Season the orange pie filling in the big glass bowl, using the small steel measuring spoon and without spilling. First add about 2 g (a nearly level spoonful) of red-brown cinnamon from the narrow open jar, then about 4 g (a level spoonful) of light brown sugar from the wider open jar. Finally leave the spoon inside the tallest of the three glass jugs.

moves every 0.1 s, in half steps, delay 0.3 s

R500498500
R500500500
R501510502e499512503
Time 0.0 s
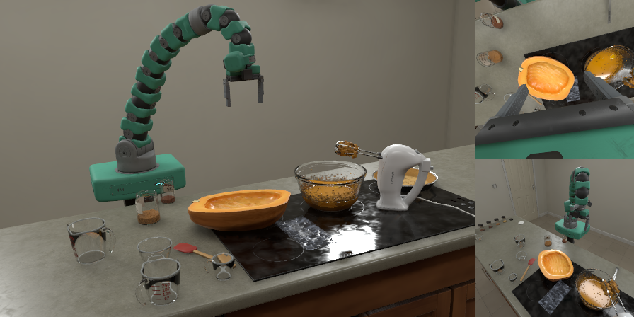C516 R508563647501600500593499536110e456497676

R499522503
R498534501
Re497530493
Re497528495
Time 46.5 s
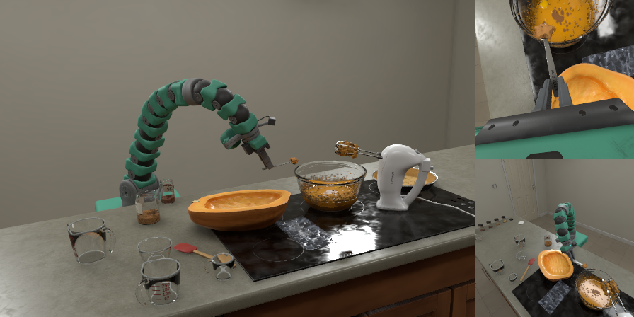C516 R530616630544588517536501407013e451550655

R539500499499502498500
R514498498
hold
hold
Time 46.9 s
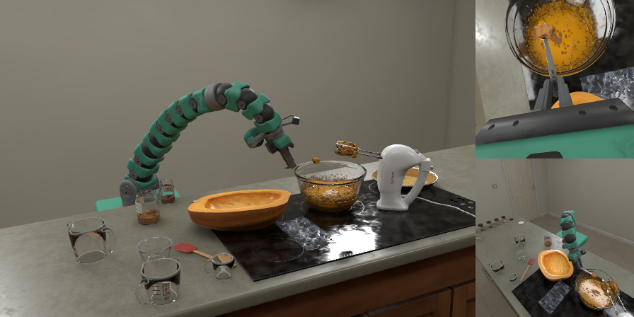C516 R548617632543589517536500407013e468559654

hold
hold
hold
R500496500495498503500
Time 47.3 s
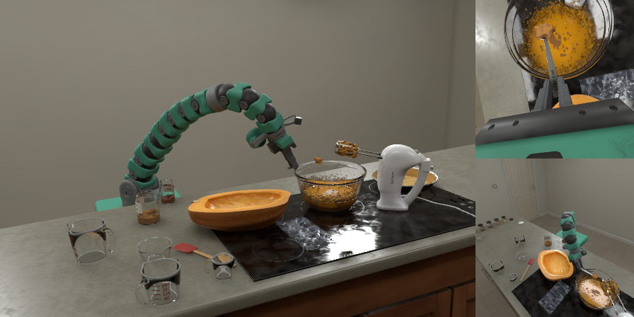C516 R549617632543589517535500406013e470561654

R500492500491498504500
R501488497483498506500
R500484496476496509500
R501480497470496512500
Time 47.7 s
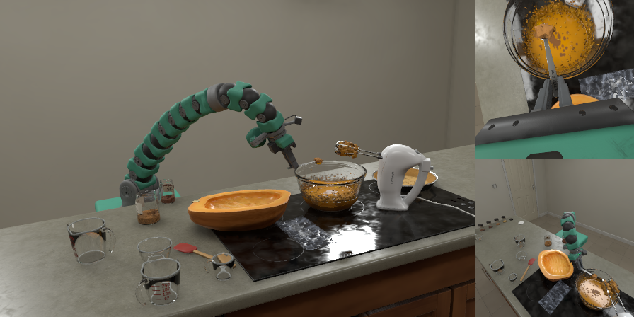C516 R549617631542590515536498407013e471561655

R502480499466496513500
R503480501466494513500
R503480501466494513500
R503480501466496513500
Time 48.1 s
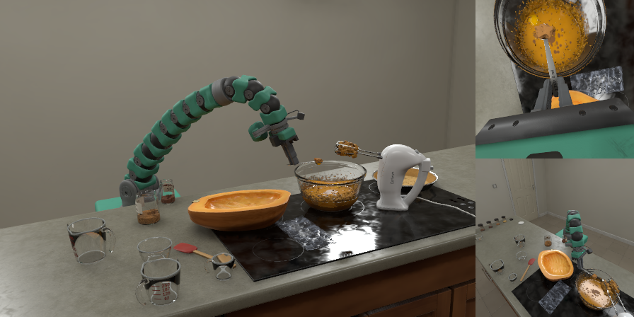C516 R549613631535594498539484409013e474558661

R503478503465496514500
R506480504465494514500
R505482506466494513500
R504482509468496512500e522508552
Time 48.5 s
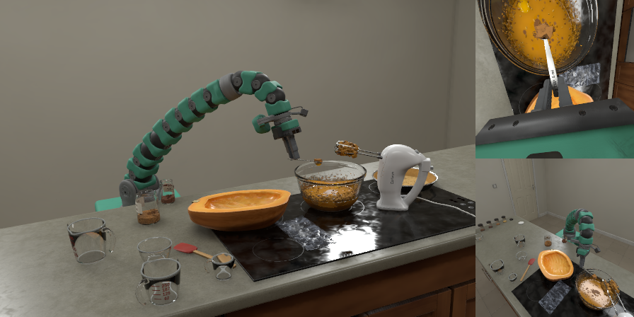C516 R550610631525593475545466418013e479557671

R505482511466496513500e522512554
R506482513466494513500e521516550
R507484510466496513500e519522546
R508484512466496513500e521526545
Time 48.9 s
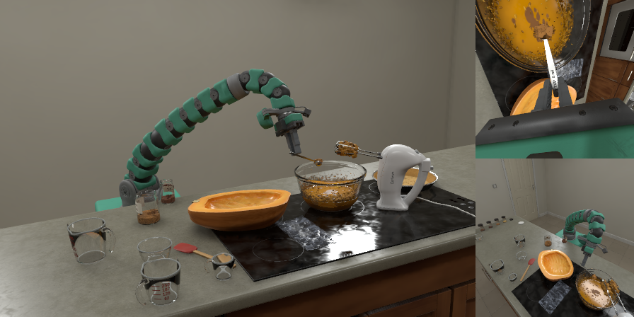C516 R551606632518586453553451430013e483559682

R509486514465494514500
R507484515466494513500
R508486518466494513500
R508488516466496513500
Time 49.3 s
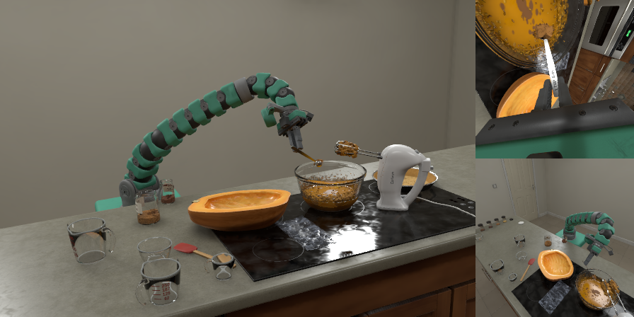C516 R553603634511573433561441446013e488564693

R508490518466496513500
R508492518466496513500
R508492518466494513500
R507494519467494515500
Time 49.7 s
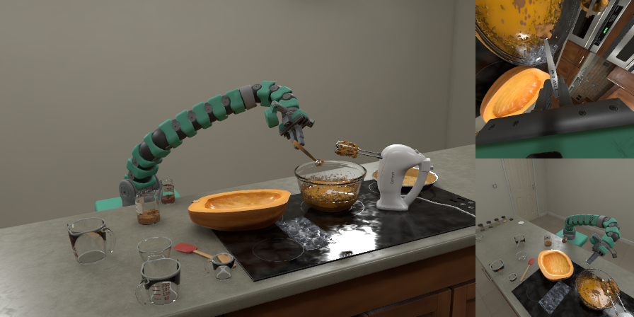C516 R554601638508555417569436465013e490571703

R507496521467496515500
R510496522466496513500
R509498520466494513500
R507500521466494513500e503534536
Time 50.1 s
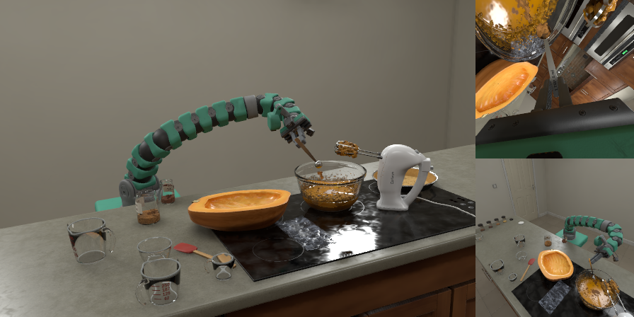C516 R556600642507533406577438484013e492579711

R507502521466496513500e505530540
R508502523466494513500e506530537
R508506523466494513500e503536531
R506504523466496513500e506536528
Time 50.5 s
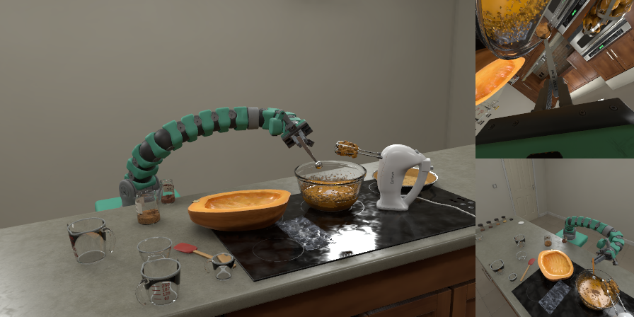C516 R558600646508508401583445502013e493588718

R506506522466496513500e507540521
R505508520470496512500e506536517
R505508515474496510500e507528515
R503506512480498509500
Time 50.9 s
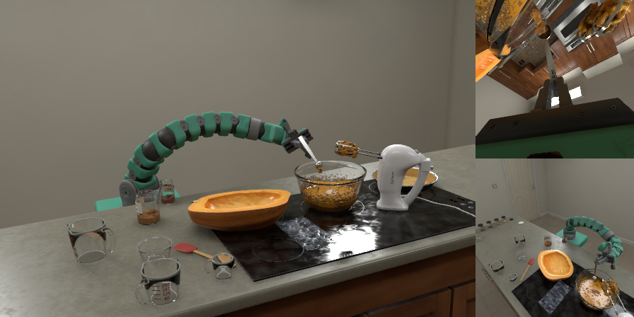C516 R560602651513484402588456519013e494595725

R503506505489498505500
R503500505496498502500
R499498503498500501500
hold
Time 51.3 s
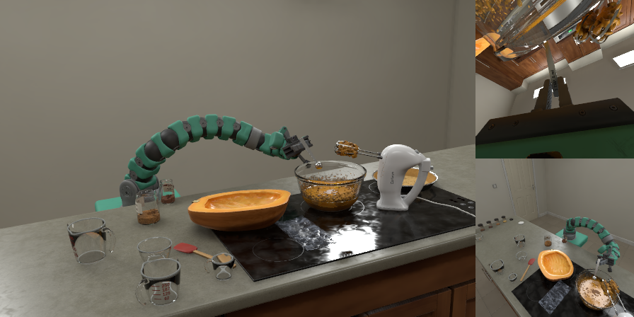C516 R561604654517468407590467528013e495602728

hold
R490492493503500501500
R478484486505500502500
R457468478508500503500
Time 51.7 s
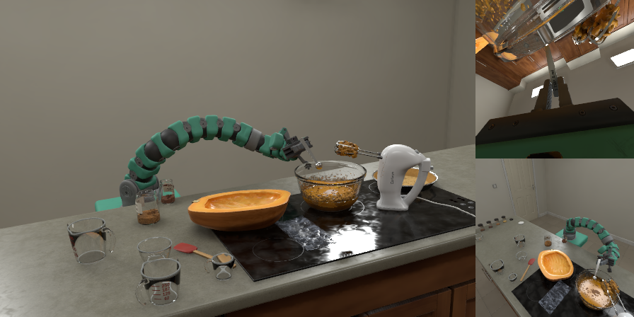C516 R561604655518466407590468529013e495603728

R441458468511502504500
R427452461513502505500
R420452455516502506500
R415448453516502506500
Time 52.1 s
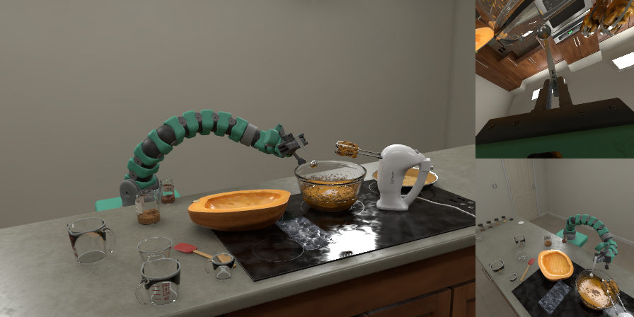C516 R554600650519471406591468528013e491597730

R417452453516502506500e443422504
R414458452518502505500e442422494
R412462452519504507500e440428488
R413466450517504508500e440436484
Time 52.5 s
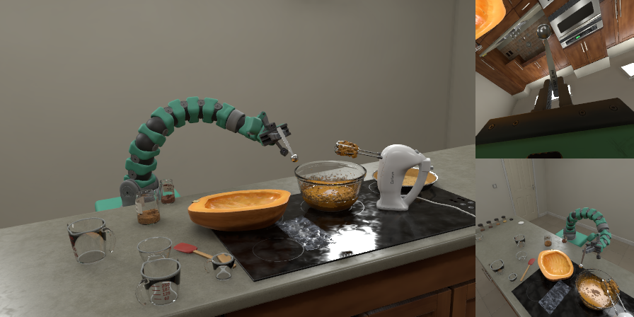C516 R537589640519482404592470524013e479583735

R412470448517502508500e439438477
R410474449517502508500e437440474
R410480447517502508500e438442467
R411484446516502506500e438446465
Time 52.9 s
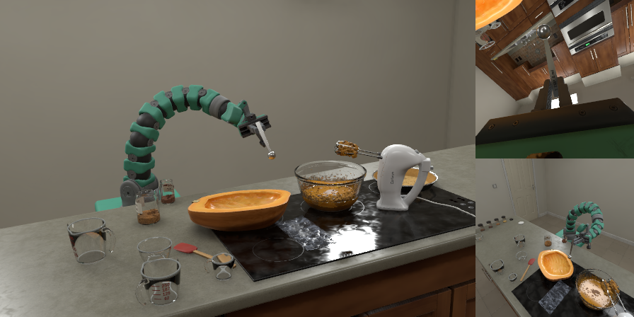C516 R518582629518495402594472519013e465567732

R407490446518502505500
R407492446519502507500
R410492447517502508500
R411494444517502508500e428454445
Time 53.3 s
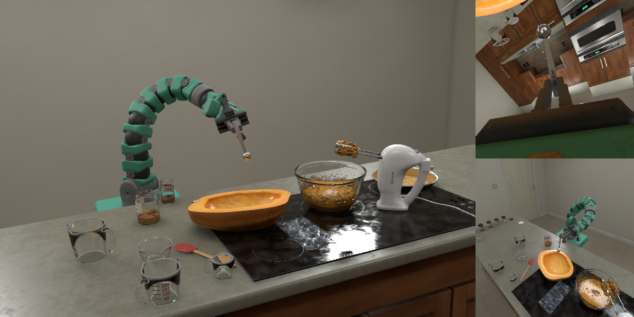C516 R498579617517509402596475515013e451554726

R409494445517502508500e421452437
R409496445517504508500e417458435
R410496447516504506500e414464432
R406494444516502506500
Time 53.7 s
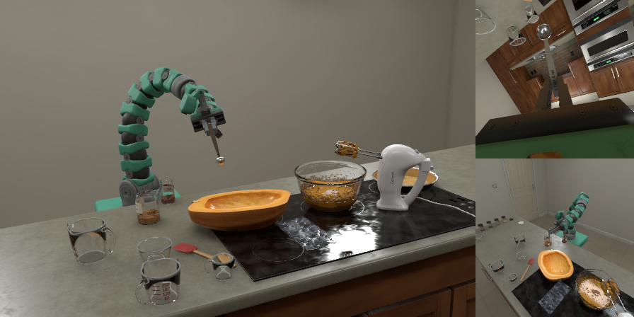C516 R478577605516523404597478511013e436543715

R409496445517502508500
R411498446517502508500
R411498444516502506500
R408500443516502506500e411508431
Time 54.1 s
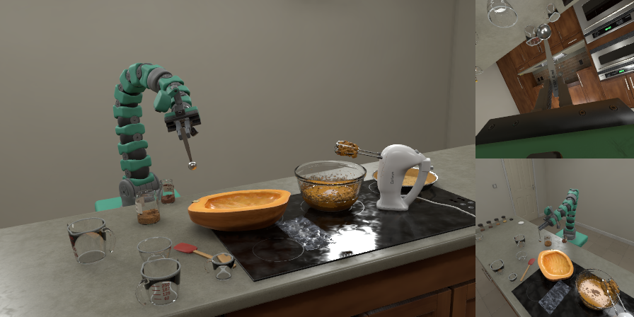C516 R458577592513536408598482507013e415535699

R411506446515502509500e418518432
R409512445515504509500
R411516444517504508500
R411524446517504508500
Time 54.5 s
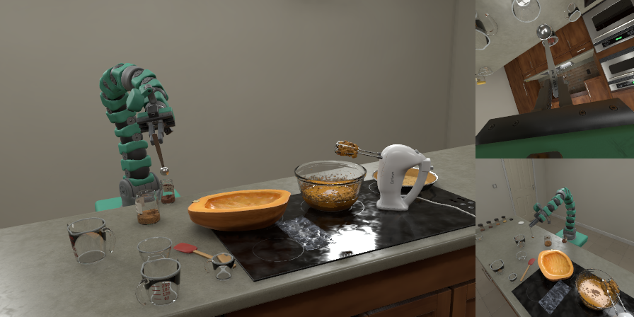C516 R438578580511549413599486505013e394534683

R415528449514502507500
R416536451515502509500e461532450
R418540450515504509500e468534449
R423548452512504508500
